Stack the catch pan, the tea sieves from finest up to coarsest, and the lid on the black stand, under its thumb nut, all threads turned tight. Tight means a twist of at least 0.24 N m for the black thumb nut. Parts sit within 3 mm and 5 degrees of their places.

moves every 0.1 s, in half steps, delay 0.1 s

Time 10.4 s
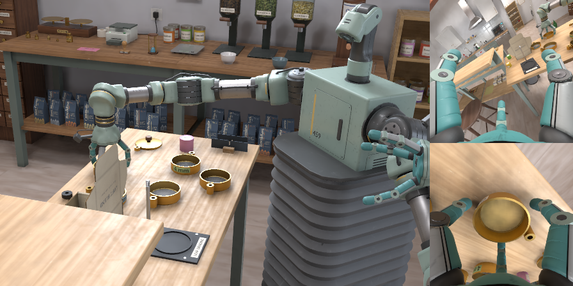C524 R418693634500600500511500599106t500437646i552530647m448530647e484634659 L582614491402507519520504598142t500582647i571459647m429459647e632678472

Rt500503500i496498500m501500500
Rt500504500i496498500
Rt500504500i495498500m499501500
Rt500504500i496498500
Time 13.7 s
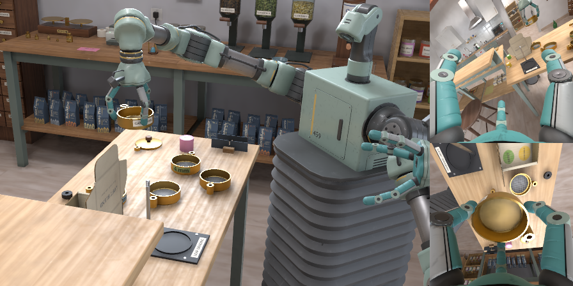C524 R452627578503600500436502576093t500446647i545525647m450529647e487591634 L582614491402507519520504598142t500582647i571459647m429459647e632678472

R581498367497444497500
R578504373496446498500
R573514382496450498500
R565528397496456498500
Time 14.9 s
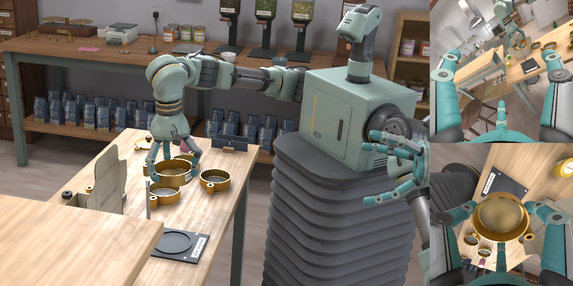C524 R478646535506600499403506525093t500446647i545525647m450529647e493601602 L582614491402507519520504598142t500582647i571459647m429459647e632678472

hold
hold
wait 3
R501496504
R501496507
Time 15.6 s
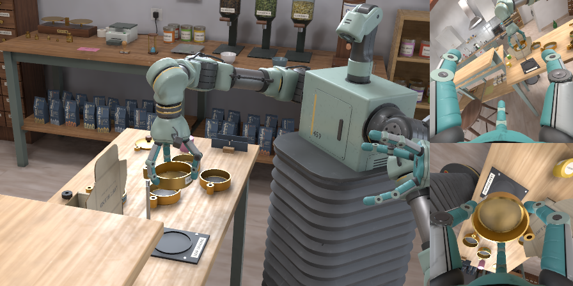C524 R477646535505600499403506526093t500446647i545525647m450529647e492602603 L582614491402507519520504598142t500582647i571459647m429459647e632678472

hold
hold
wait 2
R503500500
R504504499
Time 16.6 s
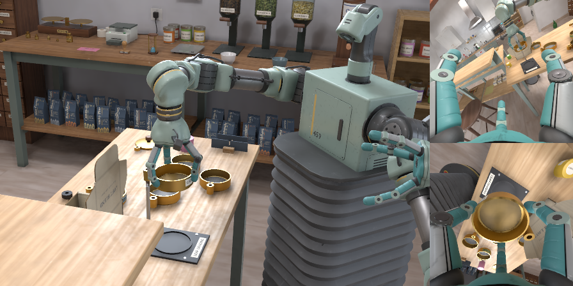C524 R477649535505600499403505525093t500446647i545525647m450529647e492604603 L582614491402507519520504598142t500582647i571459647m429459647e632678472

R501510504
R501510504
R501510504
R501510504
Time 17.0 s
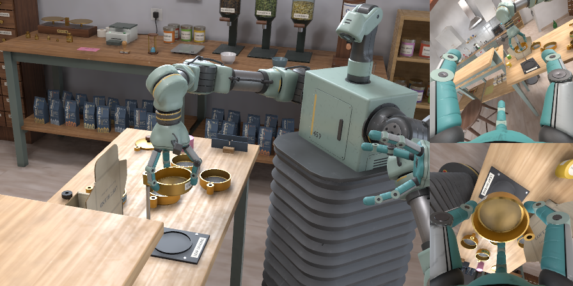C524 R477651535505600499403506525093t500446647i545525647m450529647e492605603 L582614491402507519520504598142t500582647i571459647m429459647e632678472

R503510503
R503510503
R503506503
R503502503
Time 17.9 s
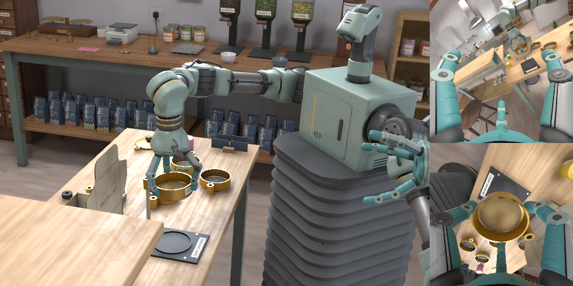C524 R477654535505600499403505525093t500446647i545525647m450528647e491607603 L582614491402507519520504598142t500582647i571459647m429459647e632678472

R504530502502500506500
R504548502
R503566503501500504500
R503580503e494564500
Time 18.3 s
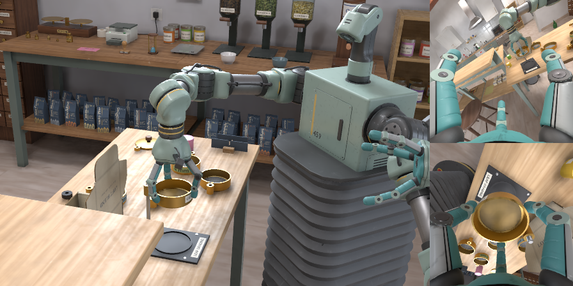C524 R478664534502600500403502525093t500446647i544525647m450528647e490612603 L582614491402507519520504598142t500582647i571459647m429459647e632678472

R503586503
R501588504
R501588504
R502586506
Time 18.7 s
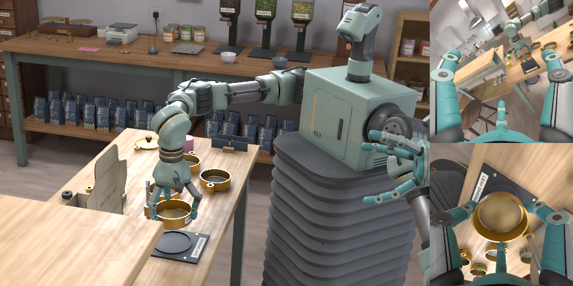C524 R478678535502600500403502525093t500446647i544525647m450528647e489623604 L582614491402507519520504598142t500582647i571459647m429459647e632678473

R503574503
R503560503500500503500
R503536503
R503518503
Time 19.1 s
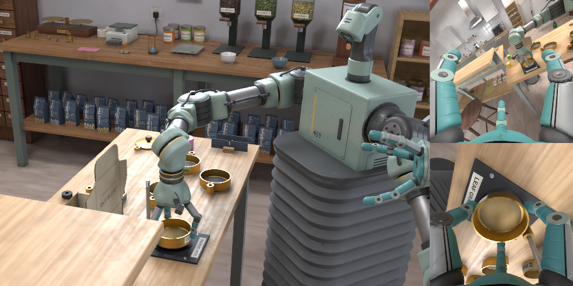C524 R478690535501600500403501525093t500446647i545525647m450528647e490631604 L582614491402507519520504598142t500582647i571459647m429459647e632678473

R503504503
Rm521488498
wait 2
R503498503t500508500i490494499m511494500
R503498503500498500500t500499500i499500500m500499500
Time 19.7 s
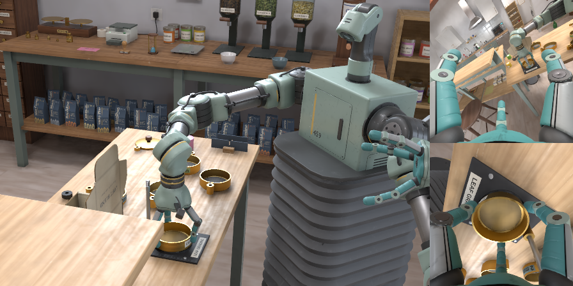C524 R478691535500600500403500525093t500445647i545525647m450529647e490632604 L582614491402507519520504598142t500582647i571459647m429459647e632678473

R501496504t500498500i501501500m499501500
R501494504t500497500i502501500m498501500
R501484504t500497500i503501500m497501500
R503468503t500493500i510506500m493504500
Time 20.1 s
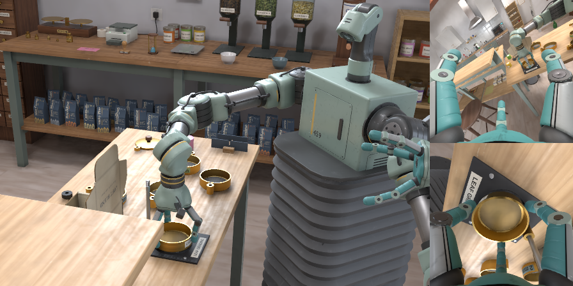C524 R478691535501600500403500524099t500442647i547527647m447530647e490631604 L582614491402507519520504598142t500582647i571459647m429459647e632678473

R503440503t500491500i511507500m493505500e499472496
R501414502m496503500
R501388502m500501500
R501370502500502500500
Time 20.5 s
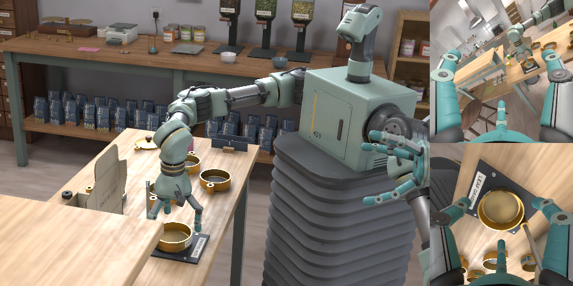C524 R478675535500600500403500524118t500433647i558533647m442534647e489624604 L582614491402507519520504598142t500582647i571459647m429459647e632678472

R503360503
R501360504498504501500
R499376511497512503500
R498398523495524507500e503444516
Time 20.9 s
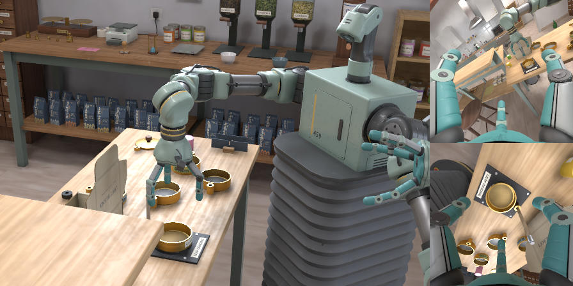C524 R478654535500600499404500527118t500433647i558533647m442534647e491607604 L582614491402507519520504598142t500582647i571459647m429459647e632678472

R497436539491544511500e487480543
R494468555485564516500e473510570
R492500570477582517500e463544589
R491518579470592518500
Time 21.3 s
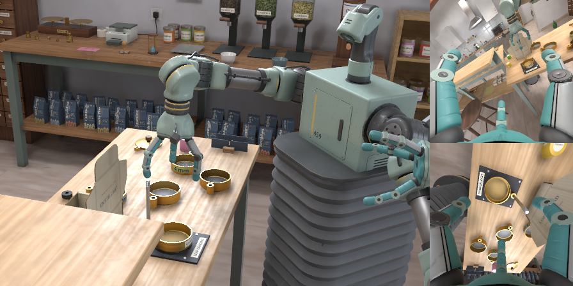C524 R476647544488599492423496563118t500433647i558533647m442534647e487606615 L582614491402507519520504598142t500582647i571459647m429459647e632678472

R492530583463598516500e469570605
R492534583459600514500e479556610
R492534583455600509500e487546611
R492532583453598506500e494536610 Le500502503
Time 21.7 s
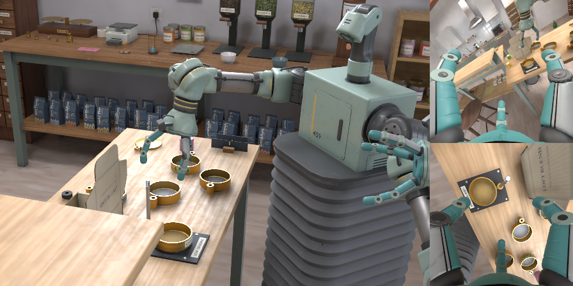C524 R474652557473594481465509593118t500433647i558533647m442534647e482617635 L582614491402507519520504598142t500582647i571459647m429459647e632678472

R494534582453596498500e499538603
R492536580457594490500e506538593
R491542579464596476500e508542577
R487542574471596467500e510546560
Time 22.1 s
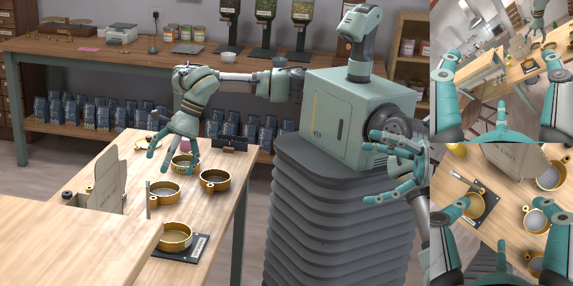C524 R472659572464590475530536588118t500433647i558533647m442534647e483623652 L582614491402507519520505598142t500582647i571459647m429459647e632678473

R487544571478598459500
R487544571483598456500
R489546570489600457500e510532533
R489548570493598458500e510524531
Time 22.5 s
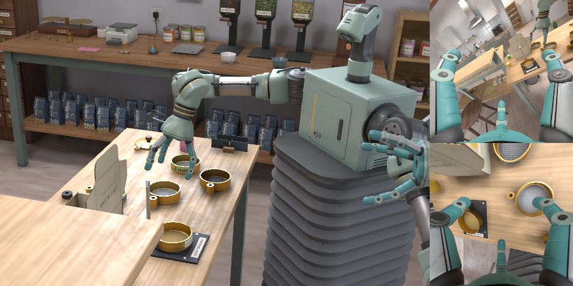C524 R470667583475595483577530556118t500433647i558533647m442534647e484631660 L582614491402507519520504598142t500582647i571459647m429459647e632678472

R489554564502586462500
R490562559507570465500
R491568548512546471500
R493566538513528475500
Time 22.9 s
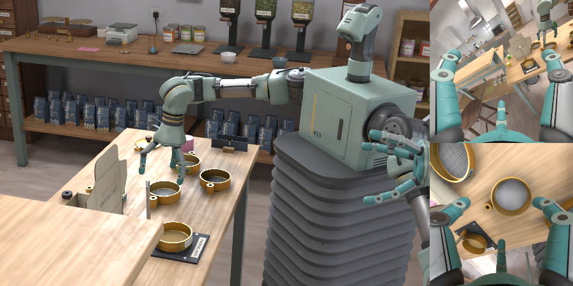C524 R468678594491599493598510515118t500433647i558533647m442534647e486636665 L582614491402507519520504598142t500582647i571459647m429459647e632678472

R497554524511512482500
R497536515508504488500
R501518507
R501506504503500497500
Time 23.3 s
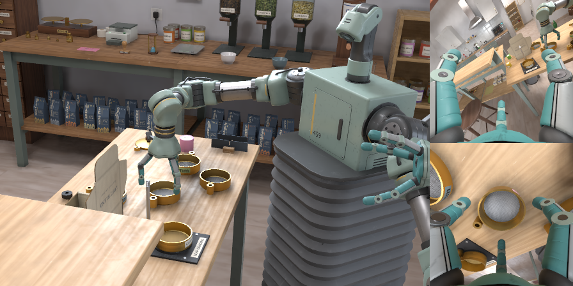C524 R467686597500600500600500510118t500433647i558533647m442534647e487639664 L582614491402507519520504598142t500582647i571459647m429459647e632678472

hold
hold
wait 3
R500498500
hold
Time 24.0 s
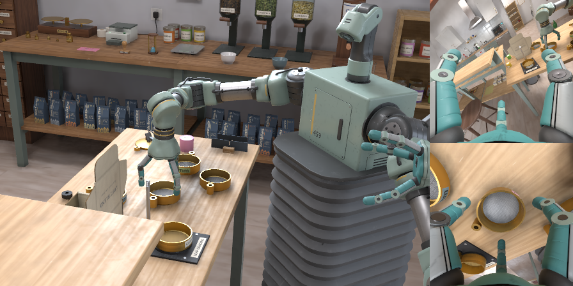C524 R467686597500600500600500510118t500433647i558533647m442534647e486639664 L582614491402507519520504598142t500582647i571459647m429459647e632678472

hold
hold
R501502502t500506500i496498500m502498500
R503510500t500507500m503498500
R503524500i496498500
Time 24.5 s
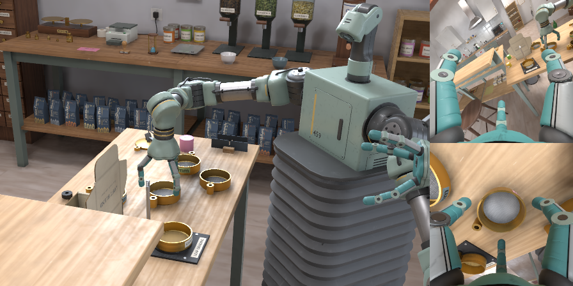C524 R468688597500600500600500510110t500439647i555532647m444532647e486639663 L582614491402507519520504598142t500582647i571459647m429459647e632678472

R503534500t500501500i496497500m503498500
R501534502i496497500m503498500
R501526502t500501500i496497500m503498500
R501514502t500502500i495498500m503498500
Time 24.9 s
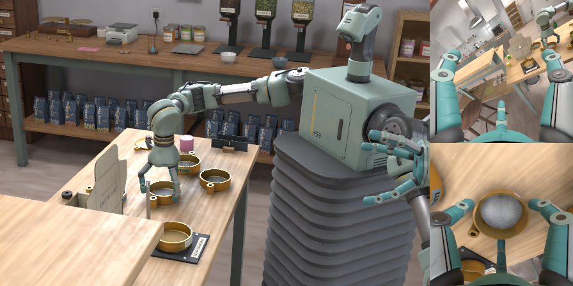C524 R468693597500600500600500510104t500439647i551529647m447531647e487643663 L582614491402507519520504598142t500582647i571459647m429459647e632678472

Rt500503500i495498500m503498500
Rt500503500i499500500m504498500
Rt500503500i501500500m504498500
Rt500503500m504498500
Rt500498500m504498500
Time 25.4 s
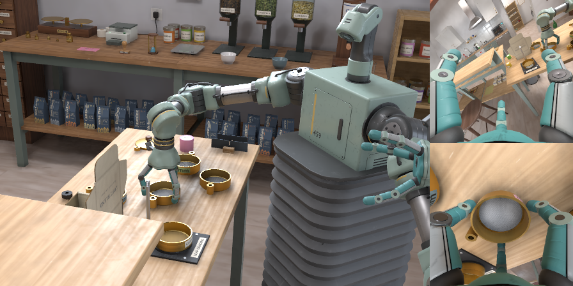C524 R468694596500600500600500510097t500443647i550528646m452528647e487643663 L582614491402507519520504598142t500582647i571459647m429459647e632678472

Rt500504500i492495500m507496500
Rt500511499i483491499m514491499
Rt500517498i477487497m520488497
Rt500516499m520488497
hold
Rm520489497
Rt500516499
R501496502
R501486502
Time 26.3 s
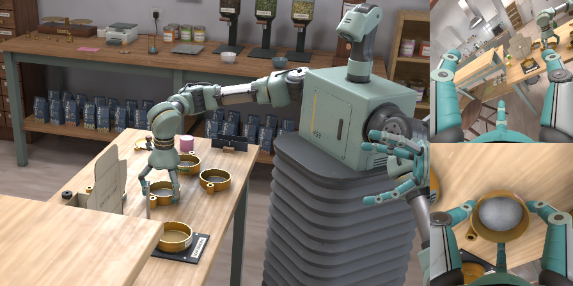C524 R468694596500600500600500510093t500444647i547527646m454527647e487643663 L582614491402507519520504598142t500582647i571459647m429459647e632678472

R501474502
R503452492498506501500
R504432480498514501500
R508408457500528500500
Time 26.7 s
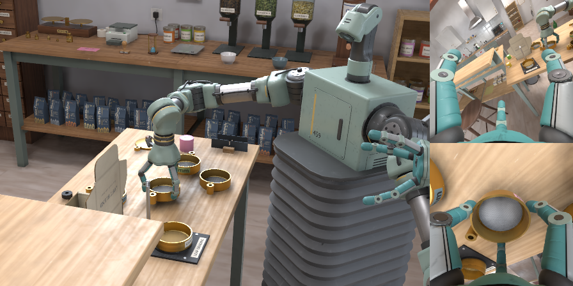C524 R468688595500600500600500507093t500444647i547527646m454527647e486640662 L582614491402507519520504598142t500582647i571459647m429459647e632678472

R511394436499540498500e475432434
R515388416500554497500e475422413
R517388403500564497500e480412403
R519388397500568497500e488414391
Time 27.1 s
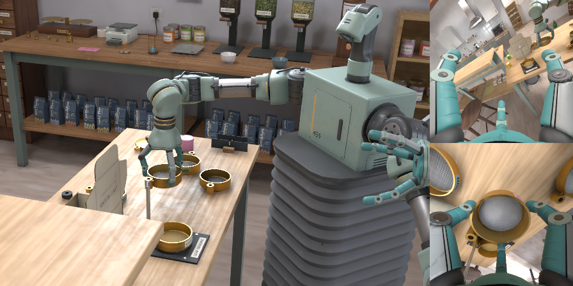C524 R470669582501600500597499477093t500444647i547527646m454527647e482627649 L582614491402507519520504598142t500582647i571459647m429459647e632678472

R518388395500570497500e498410393
R518390395500570497500e507416386
R519398394500572497500e517418385
R520414388500574497500e526432380
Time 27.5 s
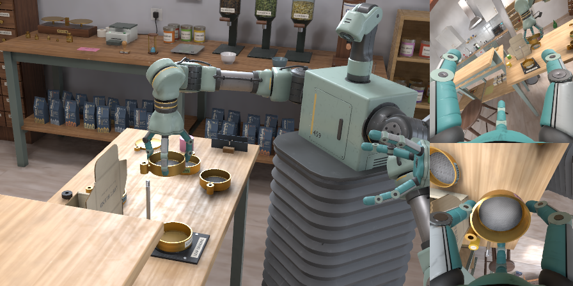C524 R474648560503600500575497434093t500444647i547527646m454527647e483611629 L582614491402507519520504598142t500582647i571459647m429459647e632678472

R519434387500576497500e534448376
R518464389500574497500e537468384
R518490401500568497500i480487497e537490392
R513510423502552499500e532504415
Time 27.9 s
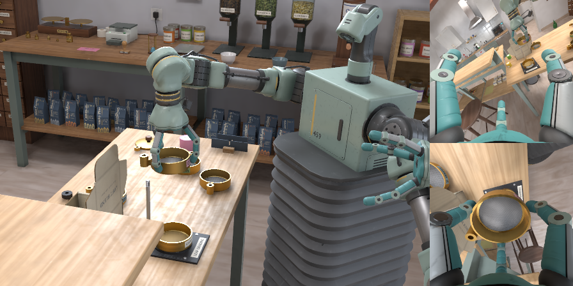C524 R476643542505600499544497410093t500444647i547527646m454527647e489604609 L582614491402507519520504598142t500582647i571459647m429459647e632678472

R510518447500536500500e523514441
R505520475500520500500
R503516492
hold
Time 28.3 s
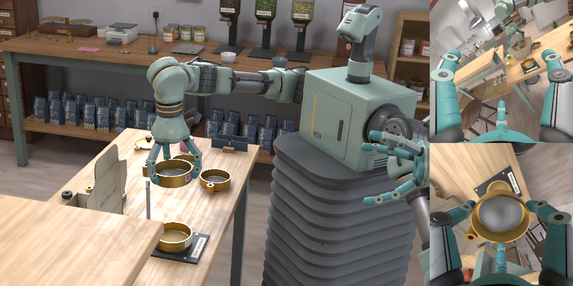C524 R478646535505600499528497404093t500444647i547527646m454527647e492606602 L582614491402507519520504598142t500582647i571459647m429459647e632678472

R503500503498500501500
hold
hold
hold
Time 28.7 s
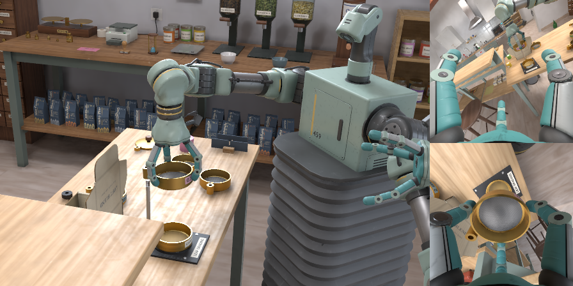C524 R478647535505600498528497404093t500444647i547527646m454527647e492607602 L582614491402507519520504598142t500582647i571459647m429459647e632678472

hold
hold
R502498506
hold
R502496506
R501496504
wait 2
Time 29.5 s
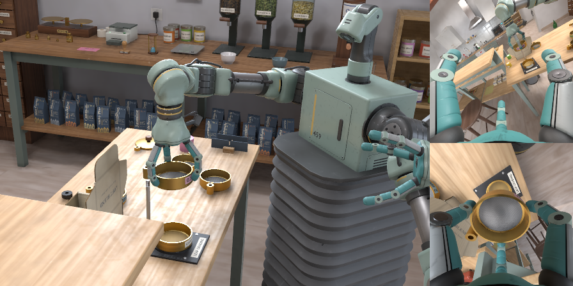C524 R478647535505600498528497404093t500444647i547527646m454527647e492607602 L582614491402507519520504598142t500582647i571459647m429459647e632678472

R503498503
R503504503502500499500
R503508503
R503510503
R501510504500502500500
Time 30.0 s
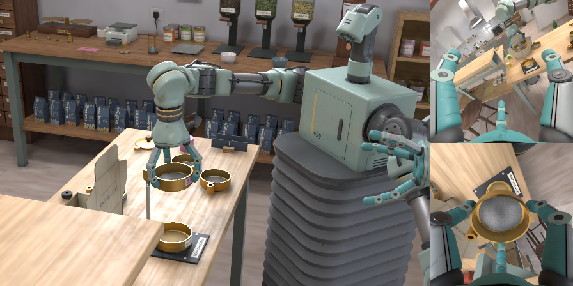C524 R478649535506600499528498404093t500444647i547527646m454527647e492608602 L582614491402507519520504598142t500582647i571459647m429459647e632678472

R500510506
R500510506
R501510504
R501512504
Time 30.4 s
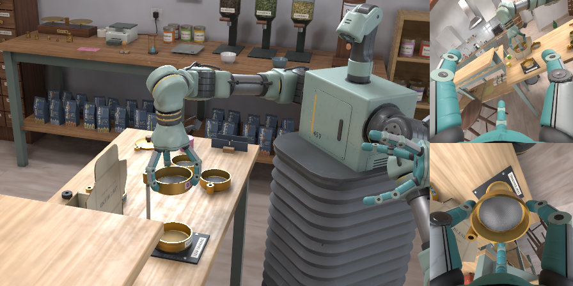C524 R478651535505600499527498404093t500444647i548527646m454527647e491610602 L582614491402507519520504598142t500582647i571459647m429459647e632678472

R500512503
R501512504
R503510503
R503508503
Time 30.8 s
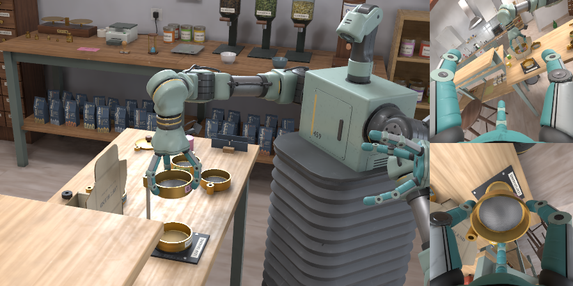C524 R478654535505600499527498404093t500444647i548526646m454527647e491612603 L582614491402507519520504598142t500582647i571459647m429459647e632678472

hold
hold
hold
R503502503
R503508503500500503500
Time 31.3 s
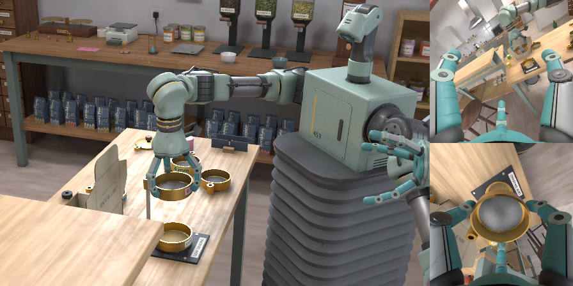C524 R478655535505600499527498404093t500444647i548526646m454527647e491612602 L582614491402507519520504598142t500582647i571459647m429459647e632678472

R503522503500500506500
R503536503501500507500
R504554505
R503566503
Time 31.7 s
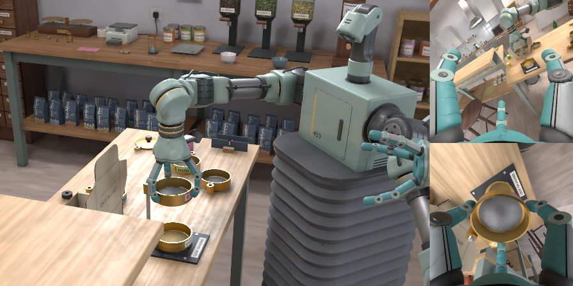C524 R478661535502600500527499404093t500444647i548526646m454527647e490617603 L582614491402507519520504598142t500582647i571459647m429459647e632678472

R501574504
R501576504
R501574504
R503572503
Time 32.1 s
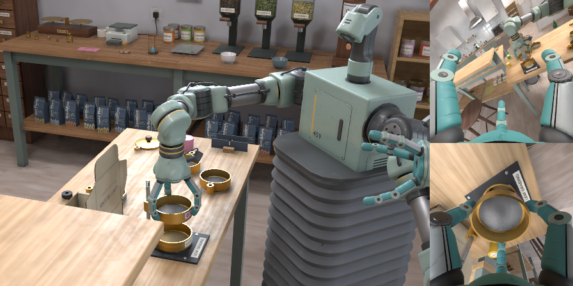C524 R478675535502600500527499404093t500444647i548526646m454527647e490626604 L582614491402507519520504598142t500582647i571459647m429459647e632678472

R503560503500500503500e503534497
R503546503
R503526503
R503514503
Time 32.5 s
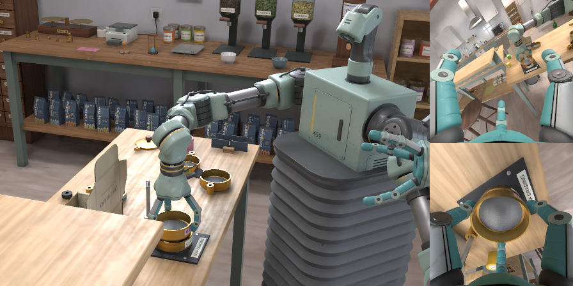C524 R478685535501600500527500404093t500444647i548526646m454527647e490632605 L582614491402507519520504598142t500582647i571459647m429459647e632678472

Ri479489497m518488497
hold
hold
R501498504500498500500t500508500i490494500m510494500
Rt500499500i500499500m501500500
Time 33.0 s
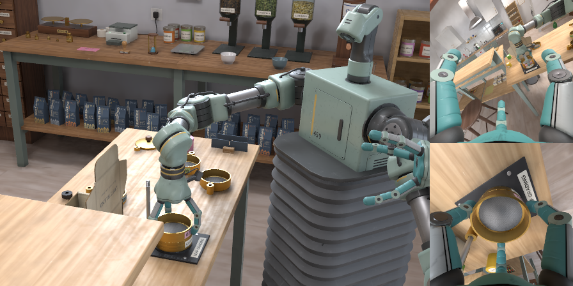C524 R478685535501600500527500404093t500444647i547527646m454526647e490632605 L582614491402507519520504598142t500582647i571459647m429459647e632678472

Rt500498500i501500500m499501500
R501494504t500497500i502501500m498501500
R503484503t500497500i503502500m497502500
R503468503t500493500i507504500m492505500
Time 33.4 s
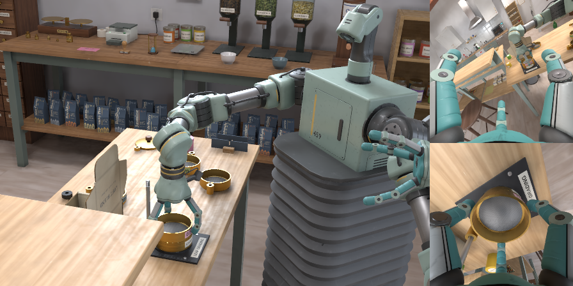C524 R478685535501600500528500404099t500440647i550528647m452528647e490632605 L582614491402507519520504598142t500582647i571459647m429459647e632678472

R501440502t500492500i508505500m490506500
R501412502t500495500m493504500
R501384502
R503370503
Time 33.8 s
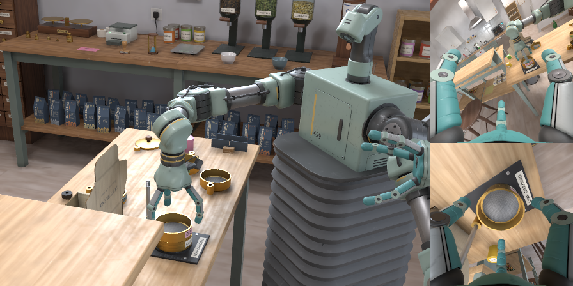C524 R478672535501600500528500404117t500433647i558533647m443533647e489623604 L582614491402507519520504598142t500582647i571459647m429459647e632678472

R504366507500498500500
R506374516498494501500
R513402539498482504500
R523436567497468505500
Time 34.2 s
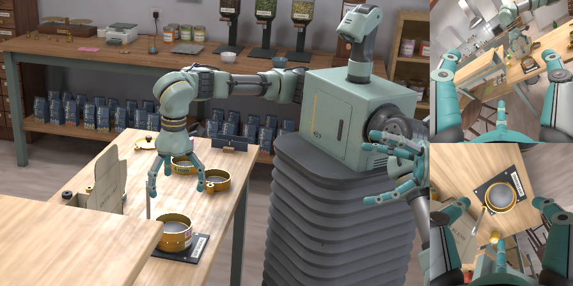C524 R479650537500600499531499405117t500433647i558533647m443533647e490607606 L582614491402507519520504598142t500582647i571459647m429459647e632678472

R535480599497452508500
R542510622496438511500
R548532638496428514500
R551540646496424514500e477540646
